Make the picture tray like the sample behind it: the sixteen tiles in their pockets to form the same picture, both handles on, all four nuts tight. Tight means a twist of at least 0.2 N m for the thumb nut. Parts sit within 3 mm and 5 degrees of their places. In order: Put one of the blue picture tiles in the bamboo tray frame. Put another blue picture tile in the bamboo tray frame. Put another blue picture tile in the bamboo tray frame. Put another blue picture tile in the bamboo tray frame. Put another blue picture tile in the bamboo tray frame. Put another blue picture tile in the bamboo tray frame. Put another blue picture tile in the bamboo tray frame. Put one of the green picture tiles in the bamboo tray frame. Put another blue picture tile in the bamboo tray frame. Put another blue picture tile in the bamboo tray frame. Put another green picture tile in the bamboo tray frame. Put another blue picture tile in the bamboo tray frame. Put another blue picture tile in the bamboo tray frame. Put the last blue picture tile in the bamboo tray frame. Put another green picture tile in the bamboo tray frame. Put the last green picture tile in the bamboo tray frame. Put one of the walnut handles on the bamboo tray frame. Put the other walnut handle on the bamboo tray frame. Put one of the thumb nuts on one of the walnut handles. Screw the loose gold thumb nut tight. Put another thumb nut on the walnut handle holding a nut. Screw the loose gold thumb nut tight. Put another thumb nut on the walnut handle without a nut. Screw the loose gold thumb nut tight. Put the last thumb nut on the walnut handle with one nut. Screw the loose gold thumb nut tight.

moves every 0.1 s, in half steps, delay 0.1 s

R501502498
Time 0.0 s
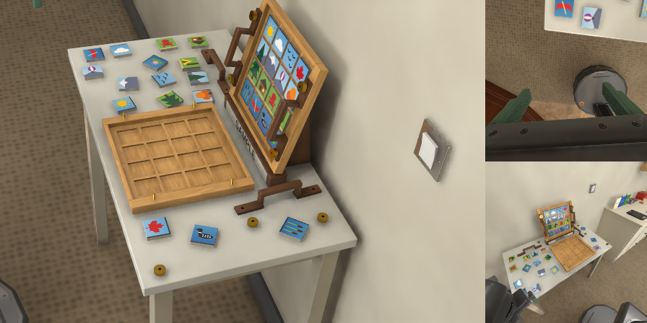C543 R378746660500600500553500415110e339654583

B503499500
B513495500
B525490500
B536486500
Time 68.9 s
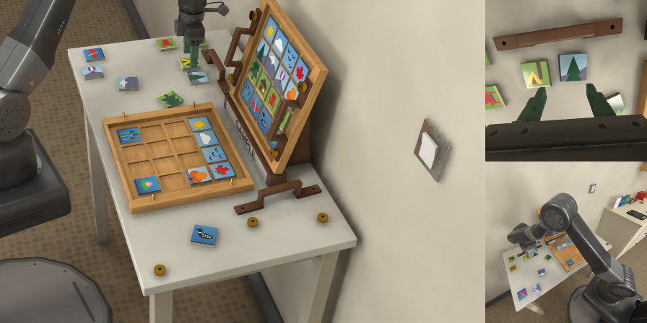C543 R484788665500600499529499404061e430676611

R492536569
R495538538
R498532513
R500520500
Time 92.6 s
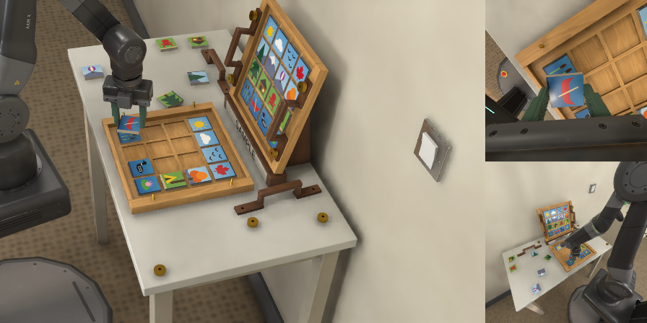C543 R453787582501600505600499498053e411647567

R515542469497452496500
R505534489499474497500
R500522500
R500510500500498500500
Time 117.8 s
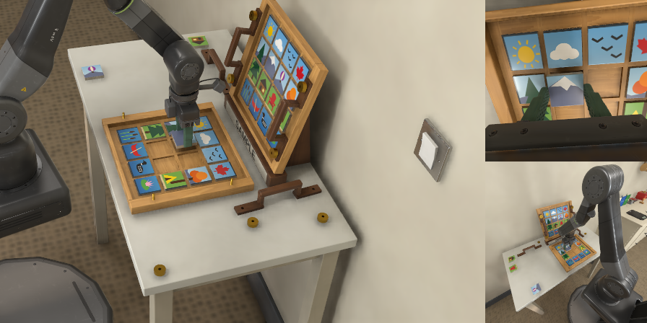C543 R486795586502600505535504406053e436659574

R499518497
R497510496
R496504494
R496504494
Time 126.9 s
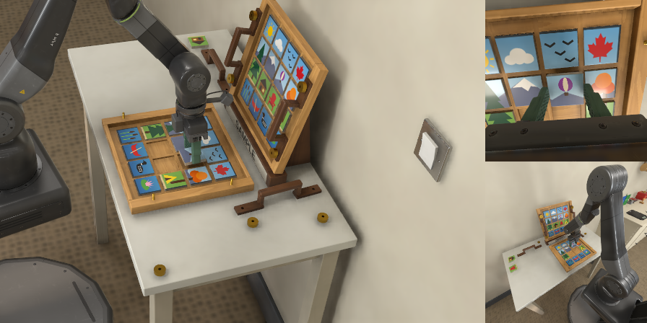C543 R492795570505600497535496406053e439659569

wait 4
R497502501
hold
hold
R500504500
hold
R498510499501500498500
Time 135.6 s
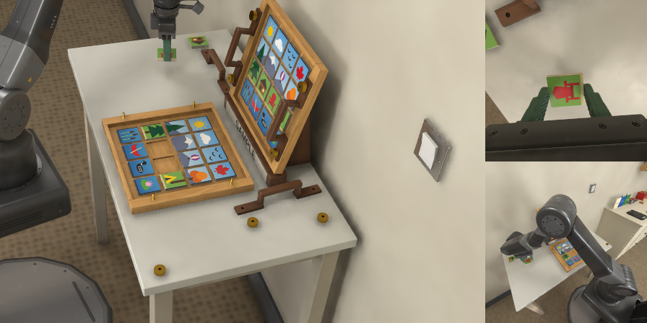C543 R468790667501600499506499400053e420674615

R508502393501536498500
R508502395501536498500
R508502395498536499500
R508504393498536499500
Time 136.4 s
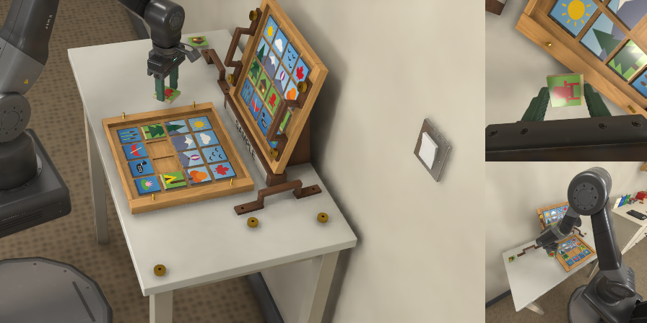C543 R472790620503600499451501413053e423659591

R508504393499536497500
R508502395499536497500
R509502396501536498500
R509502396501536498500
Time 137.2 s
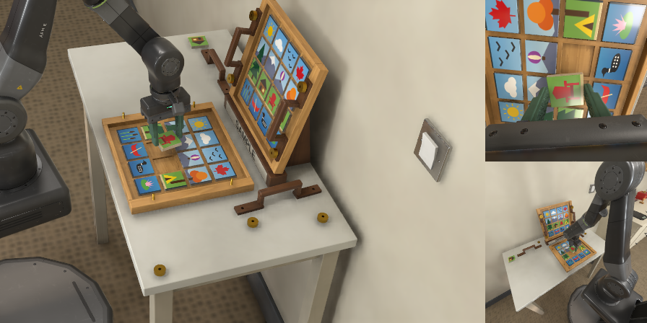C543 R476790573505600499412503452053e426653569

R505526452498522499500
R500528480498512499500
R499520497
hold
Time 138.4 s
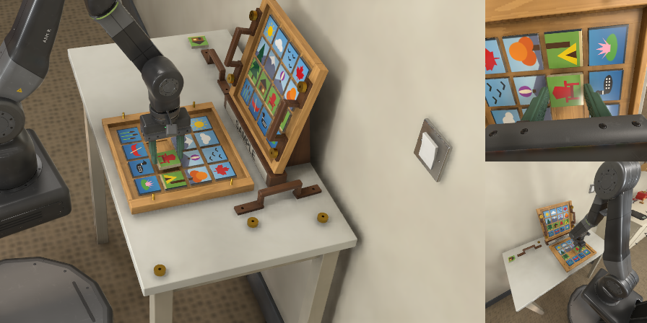C543 R477795565505600498406504465053e433655566

hold
hold
R500514500
R498522499
R498518499
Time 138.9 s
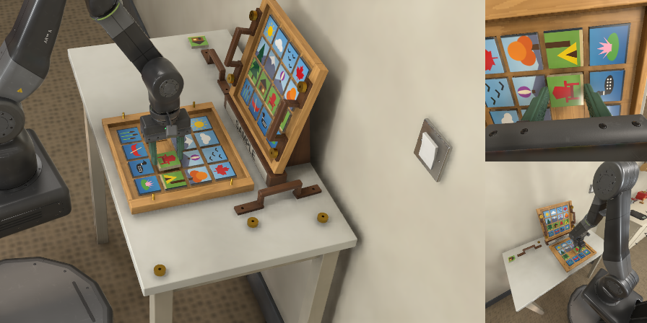C543 R477797565505600498406504465053e434655566

R496510500
R494506504
R492506503
R495504502501500503500
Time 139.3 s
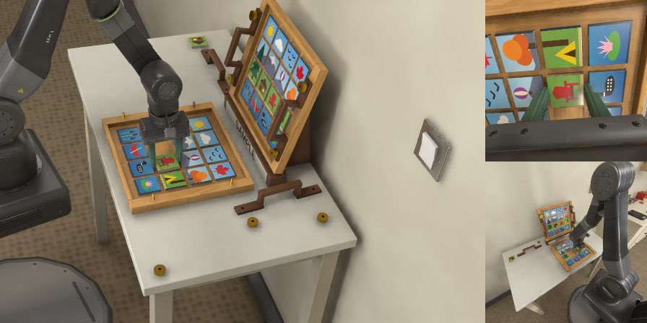C543 R476798565505600497406504465053e435656567

R497506501502500505500
R500506500504500506500
R500506500504500506514
R500504500503500504508
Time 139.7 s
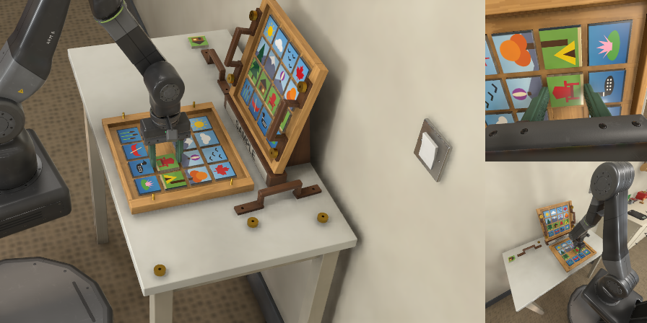C543 R476799565502600499406501465053e436657567

hold
hold
hold
hold
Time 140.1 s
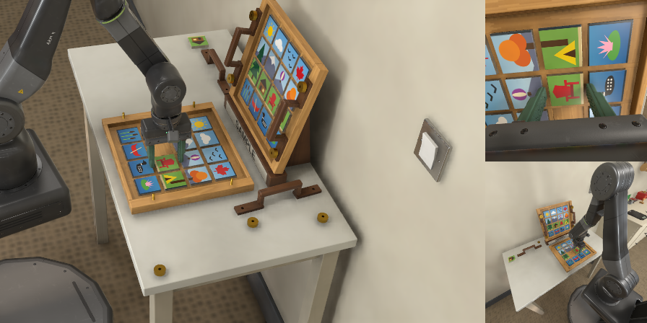C543 R476799565501600500406501465061e437657567

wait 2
R499488502
R500470509500500500505
R502460534
R506460562
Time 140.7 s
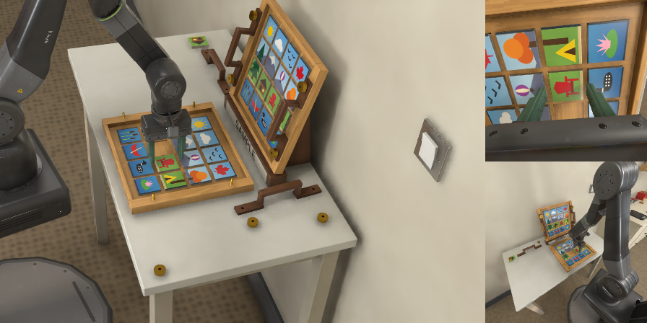C543 R476795566501600500406501465061e433655566

R506472585
R509486597500502500500
R509498602
R509502604
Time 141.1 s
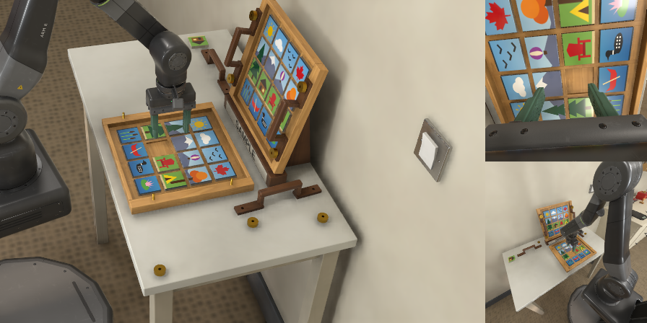C543 R478788583501600500406501466066e427653572

R509504604
R509504602502502501500
R508504601
R508504601
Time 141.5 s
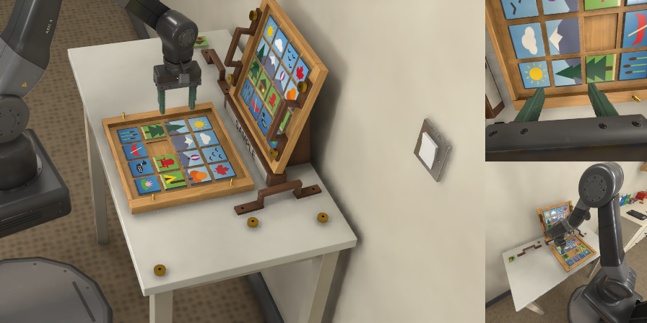C543 R480788607500600500406500467066e427657583

R509504602
R509504602500502500500
R509504602
R509504602
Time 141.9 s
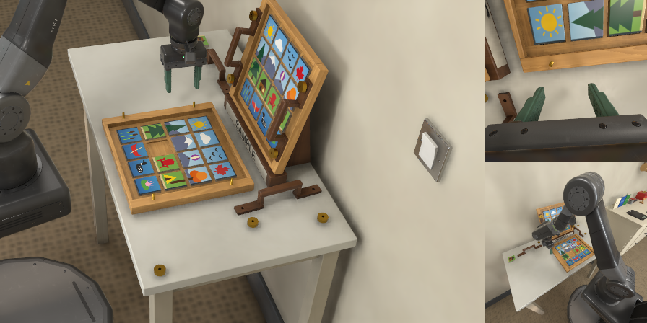C543 R482788629500600499405500468066e428663594

R508504601
R508504601503502499500
R509502602
R509502602
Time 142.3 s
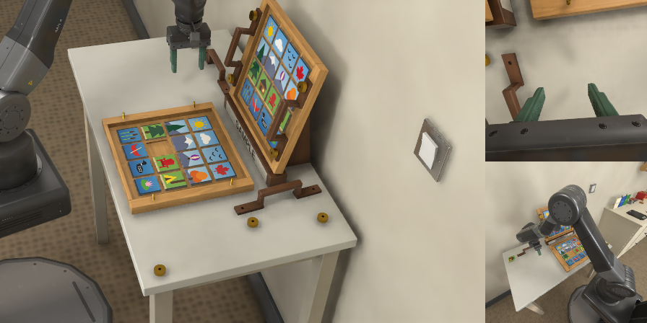C543 R484788652500600499405500469066e429672606

R508504601
R508504601502502501500
R509504602
R509504602
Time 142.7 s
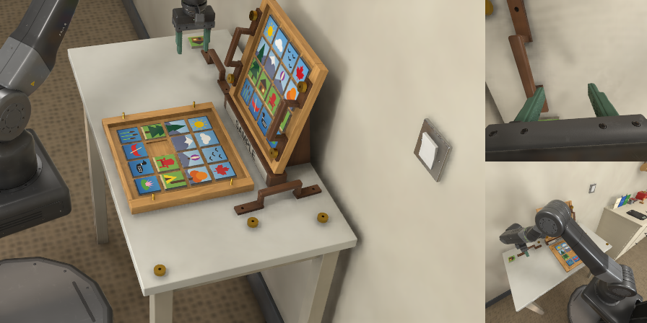C543 R486788675500600500405500469066e430683618

R508508599500502500500
R507512596
R508524586
R505532569
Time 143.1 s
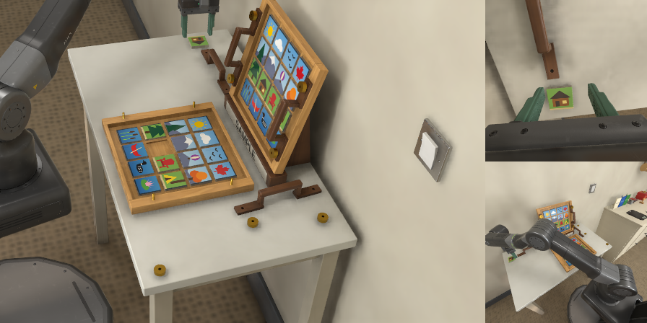C543 R488789698500600499404499471066e432702631

R504536537
R501530512
R500516500
hold
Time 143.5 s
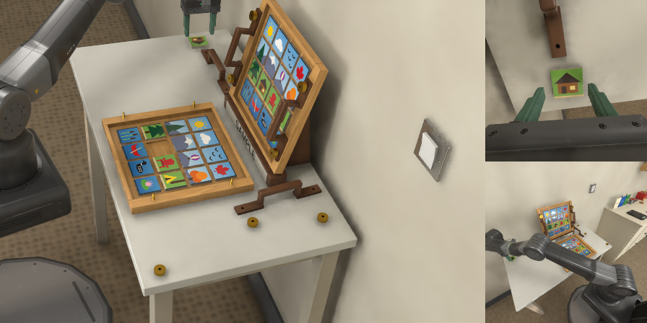C543 R489796708500600499404499471066e433718637

hold
hold
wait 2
R500498496
R500496496
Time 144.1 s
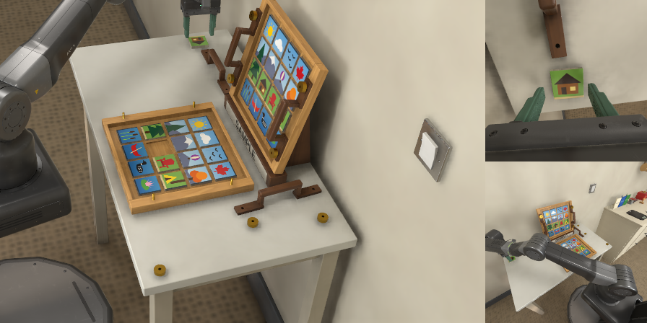C543 R489797708500600500404500470066e433718637

hold
hold
R497516496
R496530494
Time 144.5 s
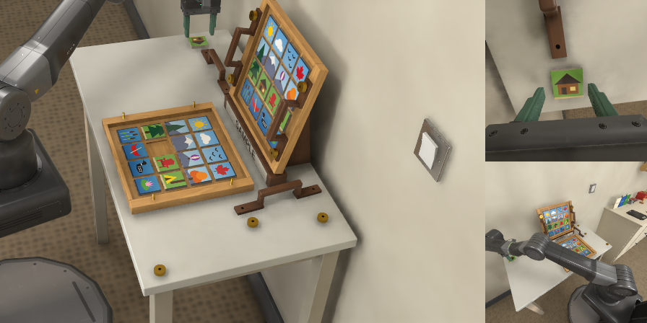C543 R489796708500600500404500470066e433717637

R496528494
R497514496
hold
hold
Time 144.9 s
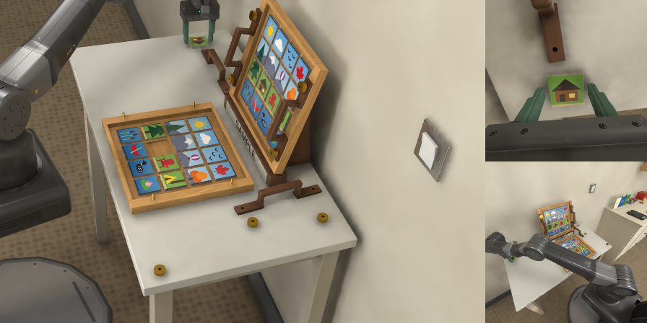C543 R488801707500600500404500470066e433718637

R501500498500500500477
hold
R499502497
hold
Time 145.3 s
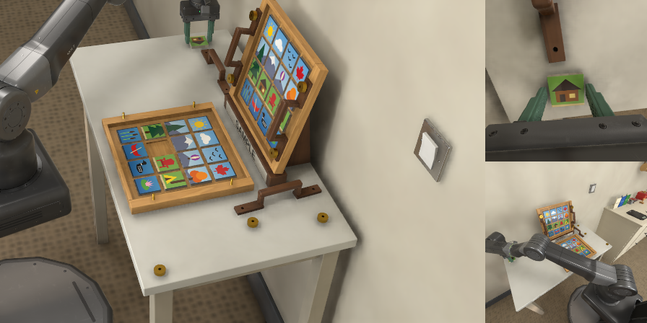C543 R488801707500600500404500470053e433718637

hold
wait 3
R497484496
R496464489
R487450463500494500500
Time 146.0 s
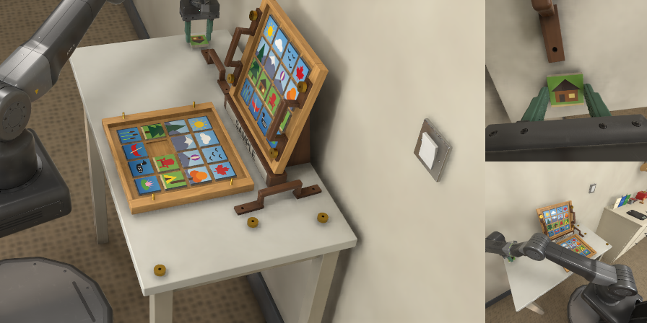C543 R488799707500600500404500470053e433717637

R476452433500486500500
R469464410503474499500
R468480399503466499500
R471492393500462500500
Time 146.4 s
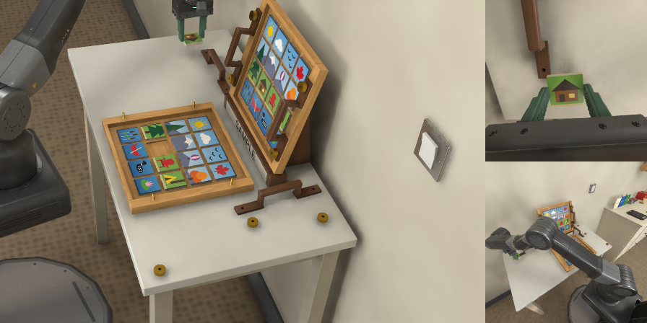C543 R483790691501600501410501457053e429696628

R472498391498460499500
R475500393500460500500
R480502393500460500500
R483504390500460500500
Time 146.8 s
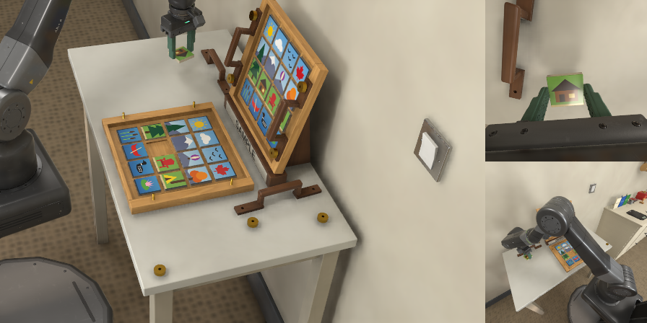C543 R477789668501600502427502431053e426677615

R485502391500460500500
R490502391500460500500
R492502390499460497500
R494502391499460497500
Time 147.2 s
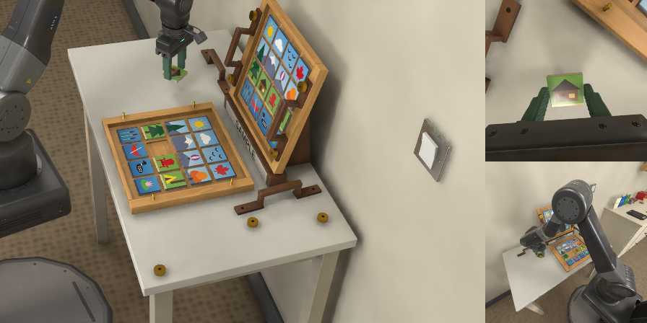C543 R475789644501600503452503412053e424666602

R496502392501460498500
R496504392500462500500
R496504392498462499500
R496504392499460497500
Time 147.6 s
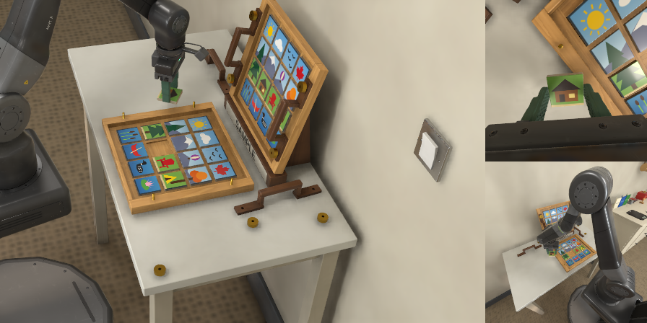C543 R474789619501600504481504402053e424659590

R494502391501460498500
R492504390499460497500
R492506395499460497500
R493512404499462497500
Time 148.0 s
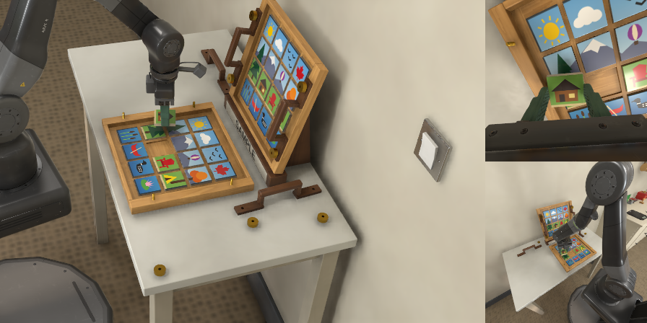C543 R473790595502600505512504401053e424654578

R493518417499466497500
R494526448498476499500
R496530480498486499500
R499522497
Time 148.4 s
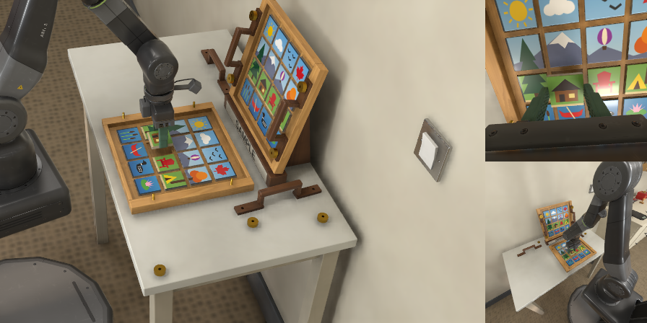C543 R471793580502600505533504406053e427653571

hold
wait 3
R500504500
R500506500
hold
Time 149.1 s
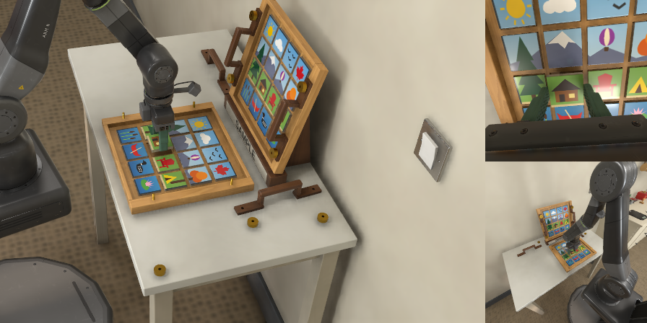C543 R471795580502600505535504406053e429654572

hold
R499514502
R499524502
R498520499
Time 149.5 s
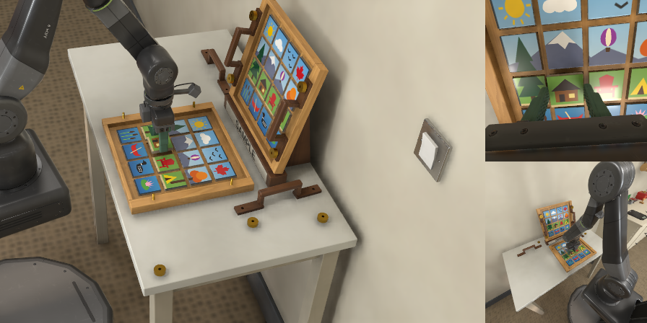C543 R471797581502600505535504406053e430655573

R498508495
R497506492
R496506494
hold
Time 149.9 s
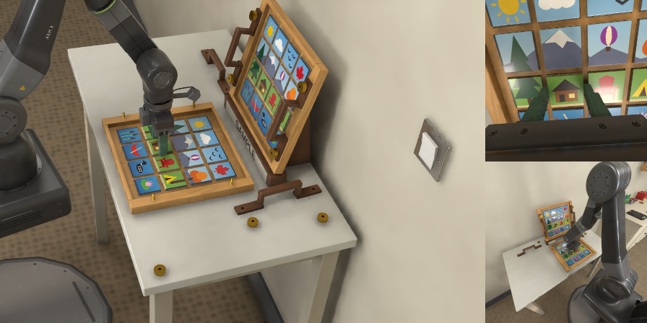C543 R471798580502600505535504406053e431656573

R498506499496500503500
R498506499494500504500
R500506500494500504514
R499506502497500501508
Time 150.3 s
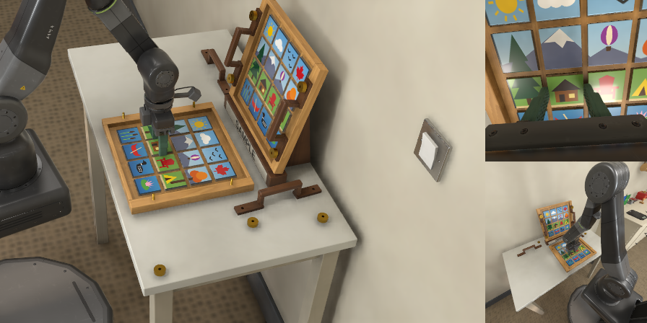C543 R471799580501600502535502406053e432657574

hold
R498504499500500500500
hold
R500504500
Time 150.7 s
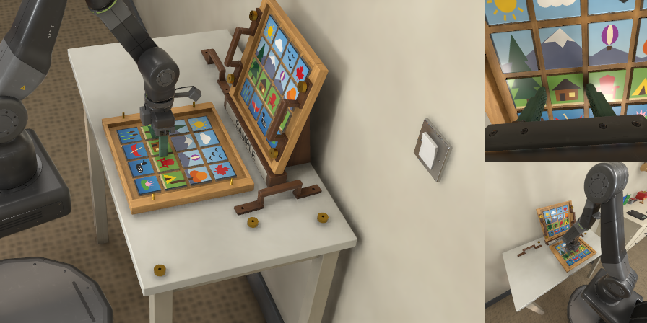C543 R471799580500600501535501406061e432657575

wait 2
R500486500
R501468507500498500475
R511454532500492500500
R524450562500482500500
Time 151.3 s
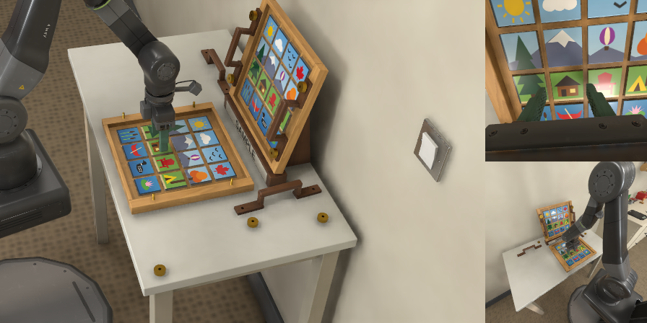C543 R471794581500600501536501407061e429655573

R529462584500466500500
R529480598500452500500
R528496604500446500500
R526502605500446500500
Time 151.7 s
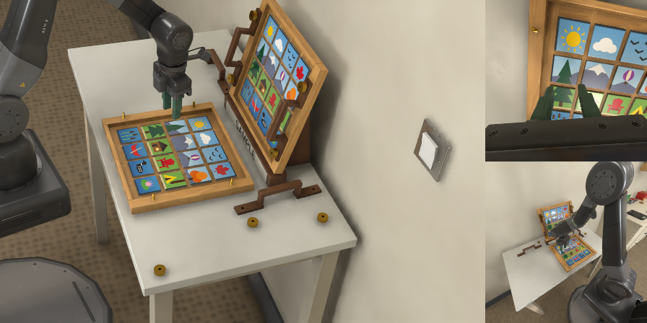C543 R478786601500600500561500421036e425654577

R523504606500446500500
R522504608500446500500
R523504606502446501500
R526504605502446501500
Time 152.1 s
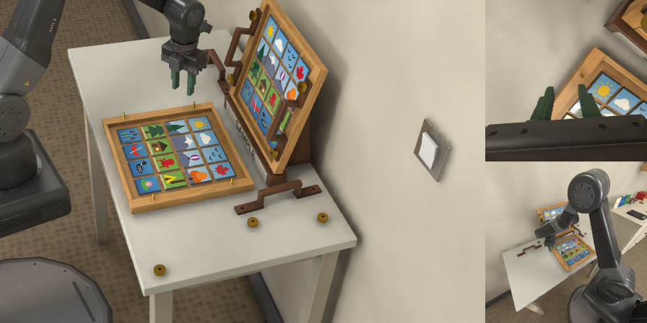C543 R483786625500600499588500453036e428661589

R531504603501446498500
R536504601501446498500
R549504594502446501500
R562504585502446501500
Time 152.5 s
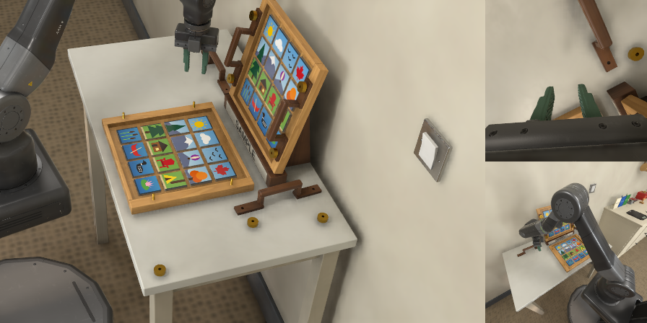C543 R491786648500600499600500494036e431670602

R570504566500450500500
R568504548501454498500
R545512526503468499500
R520520509503482499500
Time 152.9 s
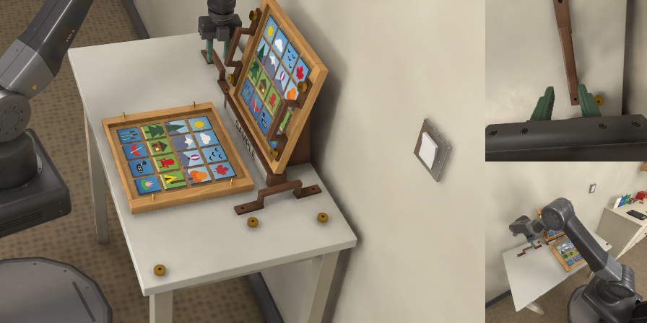C543 R505786662500600499595500530036e440683611

R506516501
hold
hold
hold
hold
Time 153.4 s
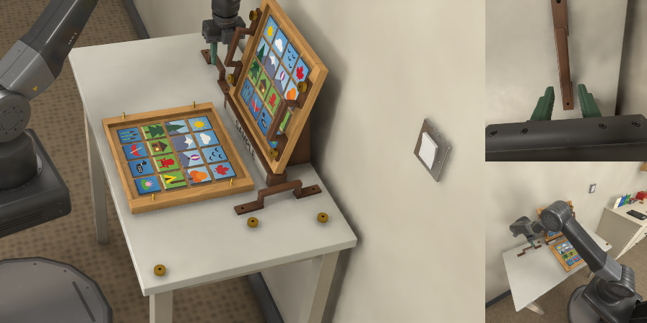C543 R507789662500600500594500535036e442687612

hold
R499496497
hold
hold
hold
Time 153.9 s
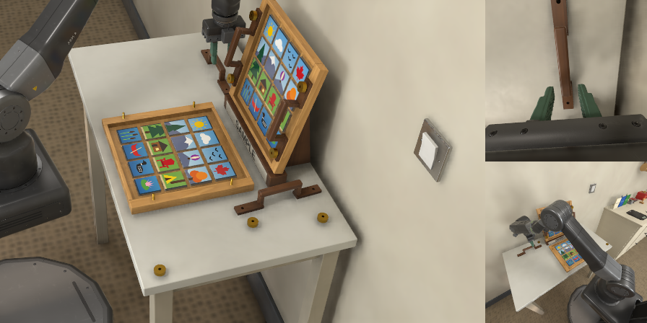C543 R507788662500600500594500535036e442686612

R496526498
R497548496
R499542497
R499522497
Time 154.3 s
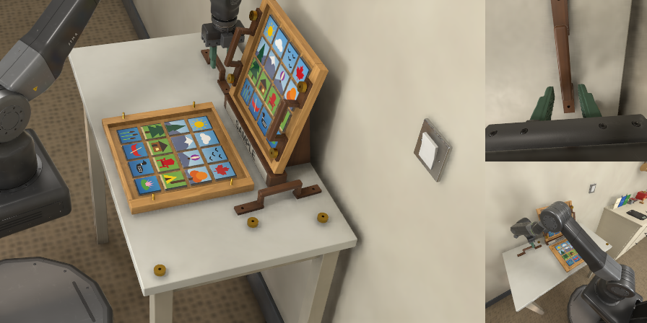C543 R506793662500600500594500535036e443688613

hold
hold
R498500499500500500472
hold
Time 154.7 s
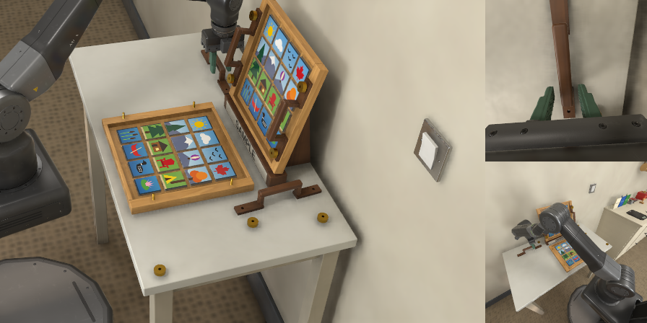C543 R506796662500600500594500535036e443689614

hold
hold
hold
hold
hold
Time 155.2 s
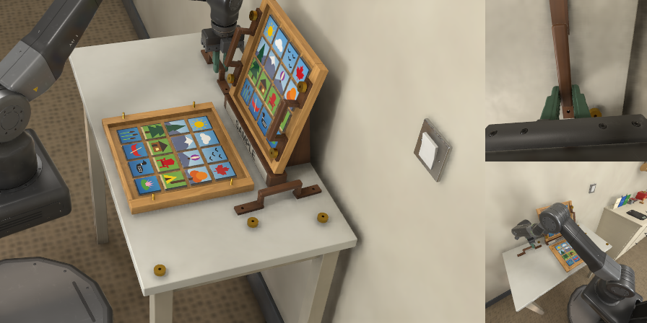C543 R506796662500600500594500535017e443689614

hold
hold
hold
R499502497
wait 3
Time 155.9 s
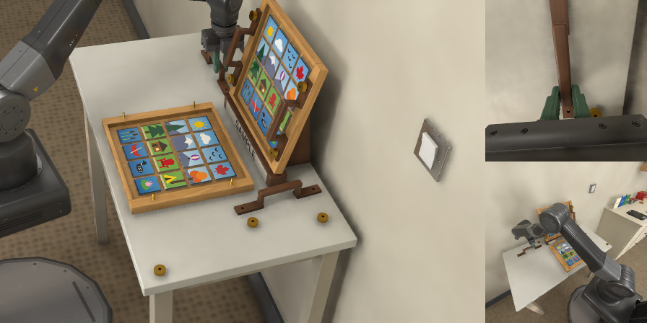C543 R506795662500600500594500535017e443689614

R498488499
R495468496500502500500
R479448483500510500500
R462438469500522500500
R444446454500540500500
